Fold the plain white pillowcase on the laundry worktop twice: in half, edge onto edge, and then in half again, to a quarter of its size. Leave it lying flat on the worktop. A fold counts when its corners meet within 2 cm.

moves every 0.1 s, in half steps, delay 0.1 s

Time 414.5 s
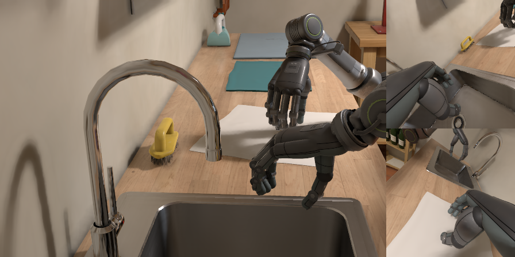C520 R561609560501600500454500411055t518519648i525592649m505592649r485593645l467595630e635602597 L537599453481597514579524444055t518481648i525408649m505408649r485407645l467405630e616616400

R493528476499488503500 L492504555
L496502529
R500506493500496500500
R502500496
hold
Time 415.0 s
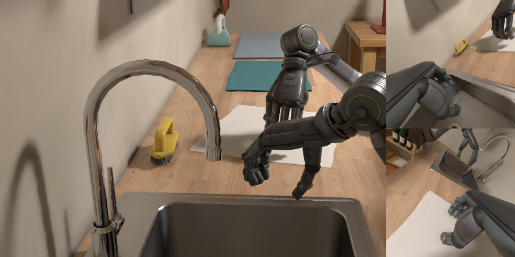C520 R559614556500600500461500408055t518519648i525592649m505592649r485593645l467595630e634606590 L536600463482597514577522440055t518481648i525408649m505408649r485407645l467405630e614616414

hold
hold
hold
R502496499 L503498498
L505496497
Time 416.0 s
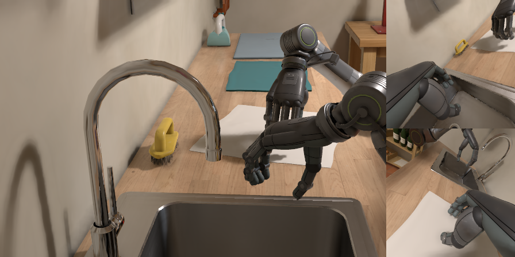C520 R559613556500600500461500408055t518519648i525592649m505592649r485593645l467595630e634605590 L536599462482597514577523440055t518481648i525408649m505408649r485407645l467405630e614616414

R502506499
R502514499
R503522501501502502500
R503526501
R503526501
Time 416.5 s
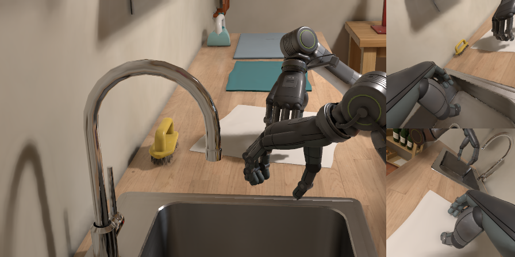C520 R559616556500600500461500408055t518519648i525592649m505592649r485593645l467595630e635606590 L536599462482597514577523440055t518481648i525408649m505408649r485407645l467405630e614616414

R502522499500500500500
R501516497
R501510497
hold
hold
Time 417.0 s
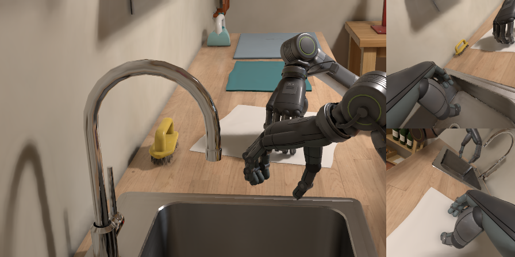C520 R559619556500600500461500408055t518519648i525591649m505591649r485593645l467595630e636608588 L536599462482597514577523440055t518481648i525408649m505408649r485407645l467405630e614616414

hold
R501502494500502500500m500501500
R500502486i500501500
R498502472500506500500i500502501m500502501
R494502460500506500500t500501500
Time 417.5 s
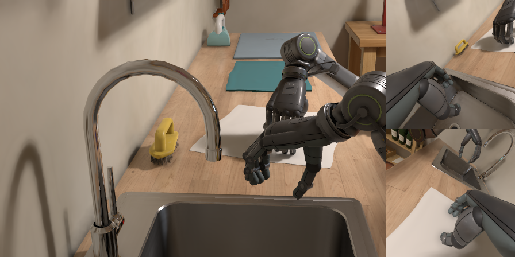C520 R559619555500600500460500408055t518518648i525591649m505591649r485593645l467595630e637608588 L536599462482597514577523440055t518481648i525408649m505408649r485407645l467405630e614616414

R491502448502510499500
R488502440502510499500
R486502434502512499500
R484502431502512499500i501503500
R483502429502512499500
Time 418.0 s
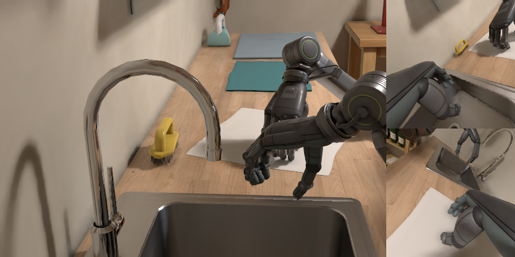C520 R557619545500600500454500411055t518519648i525591649m505592649r485593645l467595630e634611579 L536599462482597514577523440055t518481648i525408649m505408649r485407645l467405630e614616414

R481502430502512499500
R481502430500512500500
R479502432500514500500m499502500
R479502432500514500500i500502500
R478502433502512499500
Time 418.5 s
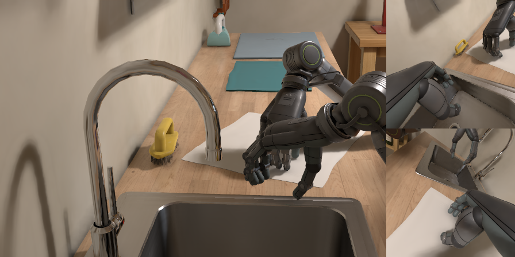C520 R552619532500600499447499415055t518519648i525592649m505592649r485593645l467595630e631613564 L536599462482597514577523440055t518481648i525408649m505408649r485407645l467405630e614616414

R476502434502512499500
R475502432503512501500m500501501
R473502433501512502500
R473502433501512502500
R472502434500512500500
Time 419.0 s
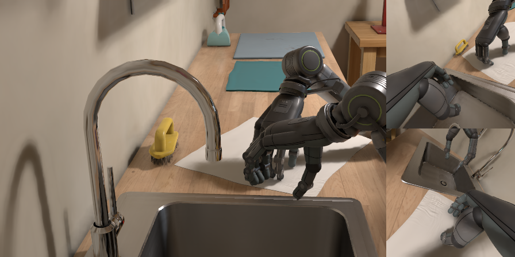C520 R547619520500600500441500420055t518519648i525592649m504592649r485593645l467595630e628613549 L536599462482597514577523440055t518481648i525408649m505408649r485407645l467405630e614616414

R471502437500512500500
R473502443502512499500i500501500
R475502449500510500500
R482502459502508499500
R487502470500506500500i500500501m501503501
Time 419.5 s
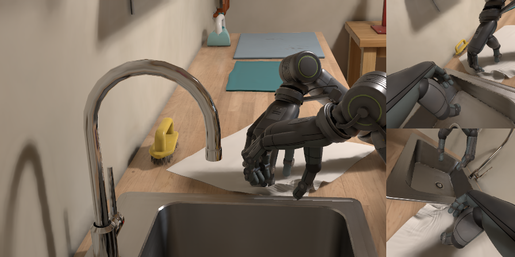C520 R542619509500600500435500424055t518519648i525593649m504592649r485593645l467595630e626611537 L536599462482597514577523440055t518481648i525408649m505408649r485407645l467405630e614616414

hold
R497502492
hold
hold
hold
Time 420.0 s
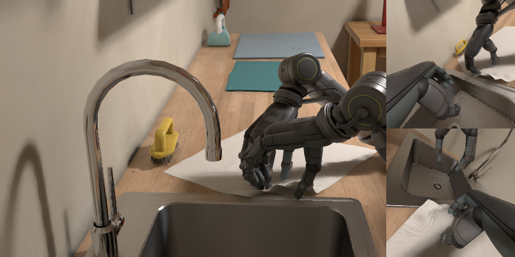C520 R540619506499600500433499426055t518519648i525592650m505593649r485593645l467595630e625610533 L536599462482597514577523440055t518481648i525408649m505408649r485407645l467405630e614616414

R503488501i500502499m499501500 L499500503
R505474504502502499500 L498502508
R509462516502506499500 L492502520
R514460531500514500500i500499500m500499500 L489502530499500498500
R519466545500526500500 L485502535496500498500
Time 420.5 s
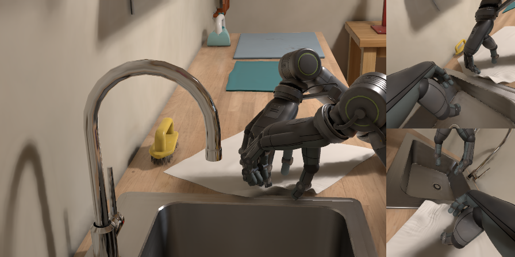C520 R541616506500600500432500427057t518519648i525593649m504594649r485593645l467595630e624609533 L535600463482597514577523440055t518481648i525408649m505408649r485407645l467405630e614616415

R523476555500536500500 L486502536495500496500
R525484561500544500500 L485502535495500496500
R526488565500548500500 L485500537497500495500
R528490568500550500500 L481502540495500493500
R530488572500550500500 L481502543495500493500
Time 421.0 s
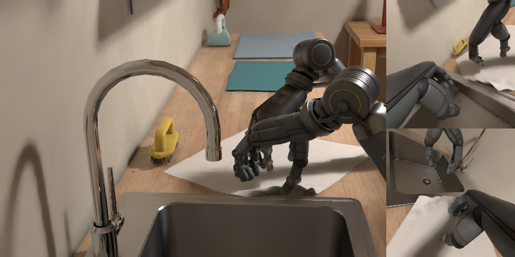C520 R545612517499600500416499446055t518519648i525592649m505593649r485593645l467595630e627612537 L532601470485598512578519440055t518481648i525408649m505408649r485407645l467405630e612614424

R531490573500548500500 L479502544494500495500
R531492573502548499500 L480504545495500496500
R533494572502548499500 L481506547495500496500
R536496573502550499500 L481508547495500496500
R538496573500550500500 L480510548497500495500
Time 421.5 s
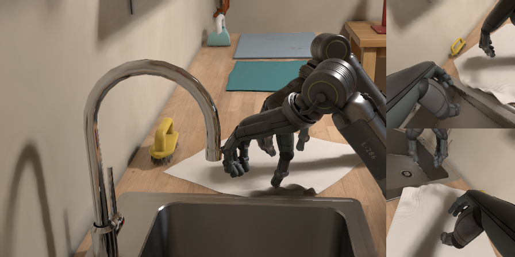C520 R550611531500600500403500477055t518519648i525592649m505593649r485593645l467595630e633616541 L528602479490599508578513439055t518481648i525408649m505408649r485407645l467405630e608610433

R541500574500550500500 L480512548497500495500
R541500574501548502500 L481514550497500495500
R543504572503548501500 L481516550495500496500
R545504571503548501500 L482516551495502496500
R546506570501548502500 L483518549494502495500
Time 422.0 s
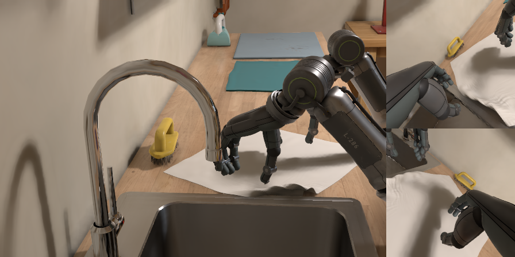C520 R558611546499600500400499510055t518519648i525592649m505593649r485593645l467595630e639620546 L524605488493600505578508439055t518481648i525408649m505408649r485407645l467405630e606607442

R545506569501550502500 L483516549
R542506568501550502500 L485516545497500495500
R539506563502550499500 L487518541497500495500
R535506558502548499500 L487518538497500495500
R535514558501544497500 L485528542497500495500
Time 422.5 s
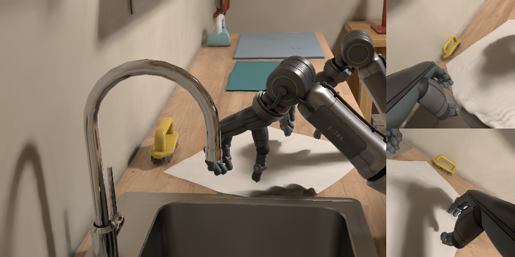C520 R566612559498600500409498542055t518519648i525592649m505593649r485593645l467595630e646622550 L520609497497600502578503438055t518481648i525408649m505408649r485407645l467405630e604602449

R535520558501536497500 L484538543
R531520552499528498500 L485540537
R523518540499520498500 L489534527499500498500
R513510523499514498500 L496520515
hold
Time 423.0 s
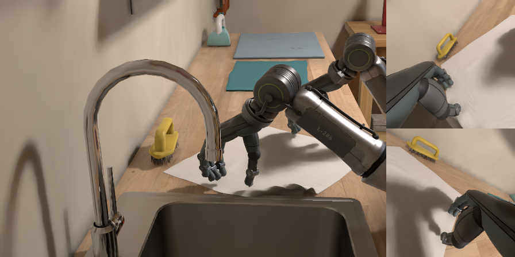C520 R572616569499600500420500561055t518519648i525592649m505593649r485593645l467595630e651624556 L518616504500600500578500438055t518481648i525408649m505408649r485407645l467405630e604600453

R503500501 L502502499
hold
hold
hold
R501504497 L502504499
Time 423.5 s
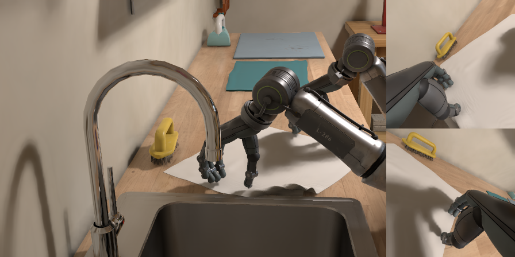C520 R572617570500600500422500562055t518519648i525592649m505593649r485593645l467595630e651624557 L517616505500600500578500438055t518481648i525408649m505408649r485407645l467405630e604600454

R501510497500498500500 L501512497500498500500
R501516497 L502516496
R501516497 L501516494
R501514497 L502512496
L501508497
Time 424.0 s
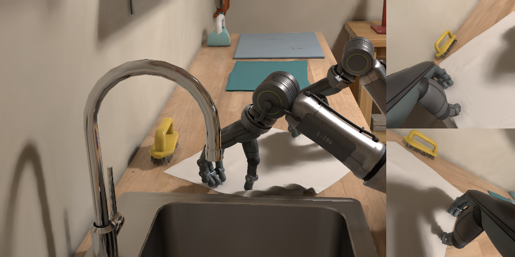C520 R572619570500600500421500562055t518519648i525592649m505593649r485593645l467595630e653625556 L517619505500600500579500438055t518481648i525408649m505408649r485407645l467405630e605600454

R502506499 L501506497
hold
Rm500499500 Li500499500
hold
Lm500499500
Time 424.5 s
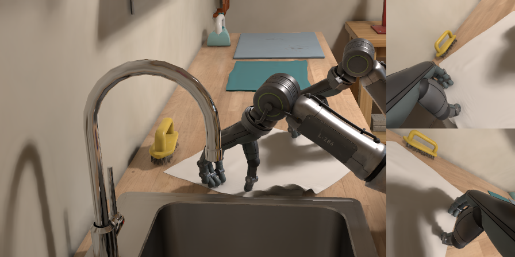C520 R572619570500600500421500562055t518519648i525592649m504592649r485593645l467595630e653625556 L517619505500600500579500438055t518481648i525409649m505408649r485407645l467405630e605601453

hold
Rt500501500i500499500m500499500r500498500l500499500 Lt500498500i500501500m500501500r500502500l500501500
Rt500503500r500495500l500496500 Lt500497500i500502500r500505500l500504500
Rt501509499i500496500m500498500r500495500l500495500 Lt500490499i500505499m500502500r500506500l500506500
R502504499t501516498i500493499m500496500 Lt501484498i500508499m500504500l500505500
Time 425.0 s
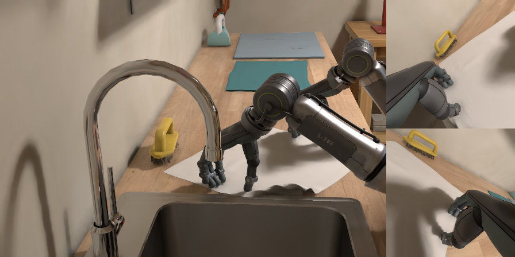C520 R571619570500600500421500562054t518520648i525591649m504592649r485589645l467592630e653625556 L517619505500600500579500438053t518480648i525409649m505409649r485411645l467408630e605601453

Rt501516498i500492499m500495500r500497500l500497500 Lt501484498i500509499m500504500r500503500l500504500
Rt501512498i500492499m500495499r500496500l500496500 L503506498t501488498i500508499m500505499r500504500l500504500
Rt500508499i500493500m500495500r500495500l500495500 Lt500492498i500507499m500505499r500505500l500505500
Rt500506499i500494500m500495500r500495500l500495500 Lt500495499i500506500m500505500r500505500l500505500
R503504498i500495499m500496500r500495500l500495500 Lt500499500r500505500l500504500
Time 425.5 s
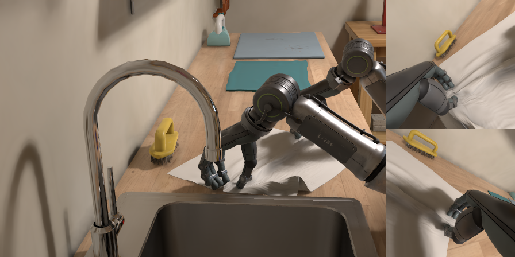C520 R571620570499600500421499562025t519539645i525581648m505584648r485583645l467585630e653625556 L517620505500600500579501438024t519460645i525421648m505416647r485418645l467416630e605601453

Rt500500501i500497500m500497501r500495500l500495500 L502506496t499503502i500501501l500504500
Rt499496502r500496500 Lt499504502m500501501r500504500l500504500
R502504496t499495502i500500501r500497500l500497500 Lt499504502
Rm500499501r500498500 Lm500501501r500502500l500502500
Rt500496501i500501501m500500501r500501500l501500500 Lt500503500i500499500r500499500l501500500
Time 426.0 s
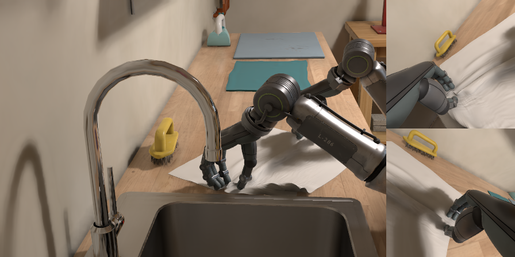C520 R571620570499600500421499562023t518538647i525578648m505580648r485576645l467579630e653625556 L517620505499600501579501438024t518463647i525423648m505419648r485424645l467421630e605601453

Rt500495501r500503500l500503500 Lt500505501i500499501r500497500l500497500
Rm500499501l500503500 Lm500501501l500497500
Rt499495501 Lt500500501m500499500r500501500l500501500
Lt500493499i500501500m500501500r500504500l500504500
Rt500499501i500500501m500499501r500498500l500498500 L502508496t501489497i500504498m500503499
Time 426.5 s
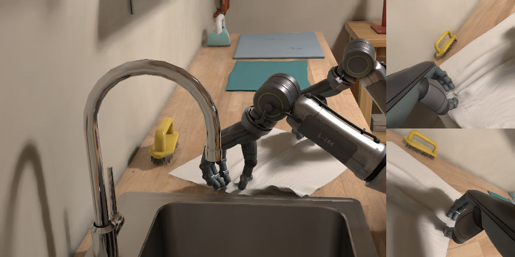C520 R571619570499600500421499562026t518534648i525578649m505578649r485579645l467582630e653625555 L517619505499600500579501438026t518465648i525423649m505420649r485422645l467420630e605601453

R502506499t500501500i500499500m500499500r500496500l500495500 Lt501486496i500507498m500504499r500503500
Rt501508498i500496499m500498499r500494500l500494500 L502506496t501490497m500503499l500501500
R503506498t501514496i500493498m500496499r500495500l500495500
R503504498t501515496i500493498m500496499 L503504498i500502500m500501501r500501500l500501500
Rt501509498 L503506498t500498500i500502500m500501501l500502500
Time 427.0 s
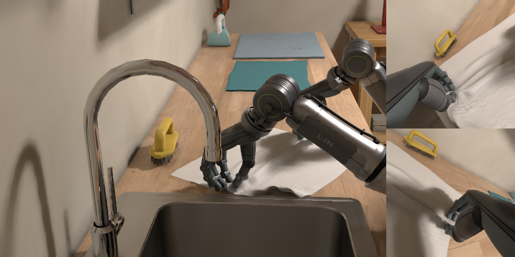C520 R571620570499600500421500562011t519544645i525572648m505574648r485573645l467575630e653625555 L517620505500600500579500438005t519450644i525429647m505425647r485426645l467424630e605601453

Rm500498500r500499500l500499500 Lm500501500r500502500
R503504498t500503499i500497500r500498500l500498500 Lt500498500i500502500m500501500
Rt500503499m500498500 Lt500498500i500502500m500501501r500502500l501502500
R502504499t500504499i500497500r500498500 Lm500502501
Ri500497499m500498500r500498500l501498500 Lt500497499i500503499m500502500r500502500l500502500
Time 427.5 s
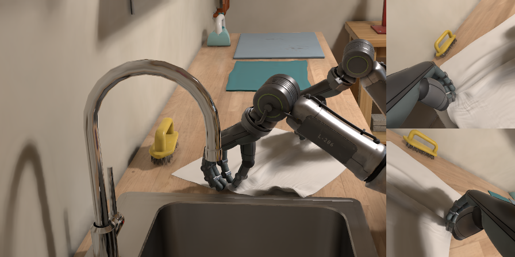C520 R571620570499600500421500562002t519550644i525569647m505571647r485570645l467573630e654625555 L517620505500600500579501438002t519449644i525431647m505427648r485429645l467426630e605601453

R502506499t500504499 L502508496t500496499r500502500l500502500
Ri500497499
Rm500499501r500499500l500499500 Li500503500m500501500
hold
Rt500503499i500497500r500499500 L502506496m500502500r500501500
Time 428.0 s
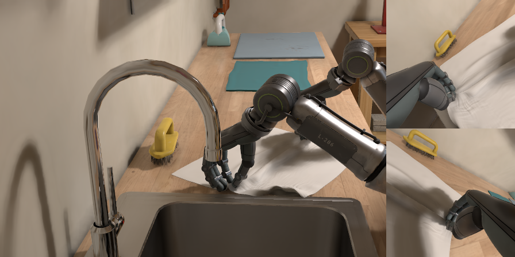C520 R571620570499600500421500562000t519551644i525567647m505569647r485568645l467570630e654625555 L517620505500600500579501438001t519449644i525432647m505428648r485431645l467429630e605601453

Rt500504499r500499500l500499500 Lt500495499i500504499l500501500
R503504498m500499500r500499500 Lm500502500r500501500
Rt501505499i500497499r500498500l500498500 Lt500495498r500501500l500501500
Lt500494498i500505499m500503500r500502500l500501500
Ri500496499m500498500 Ll500501500
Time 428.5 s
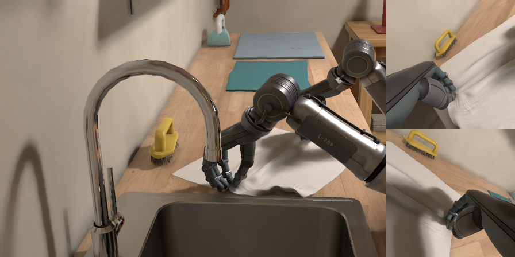C520 R571620570499600500421499562000t519552645i525566647m505568647r485566645l467569630e654625555 L517620505500600500579501438000t519448645i525432648m505429648r485432645l467430630e605601453

hold
Rt501505498r500499500l500499500 Li499506498r500501500l500501500
R502504499 Ll500501500
Rt500503499i500497500 L503506498t500495499i500505499
R502502499502500499500 L502504496t500496499i500504499
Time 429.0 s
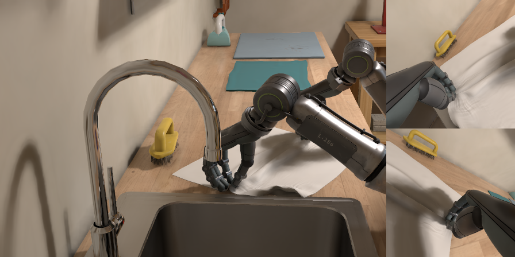C520 R571620570499600500421500562000t519552645i525565647m505567647r485565645l467567630e654625555 L517620505500600500579501438000t519448645i525432648m505430648r485434645l467431630e605601453

R502498499503500501500t500502499 L502502496r500501500l500501500
R503494498504500502500r500499500l500499500 L502496496
R503482498505500507500i500498499 L502484496l500501500
R505466497507500510500t500503500 L503468498t500497499
R505448497510500515500t500502500m500499500 L503448498
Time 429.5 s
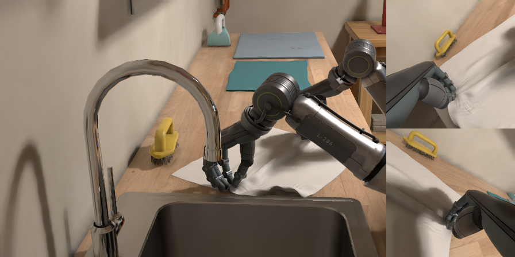C520 R571619570498600502421497562000t518552645i525565648m505567648r485564645l467566630e654625554 L517619505500600500579500438000t519448646i525432648m505431648r485435645l467433630e605601453

R505436494513500515500 L502436499
R505438494513500515500r500499500l500499500 L503438498
R504448495512500514500 L502448499
R505468497 L502466499
R503482498 L502482499
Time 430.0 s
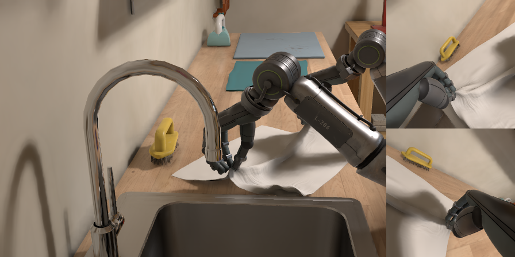C520 R572608570488599509422485561000t518552645i525565648m505566648r485563645l467565630e652625549 L517608505500600500579500438000t519448646i525433648m505431648r485435645l467433630e601597454

hold
hold
hold
hold
hold
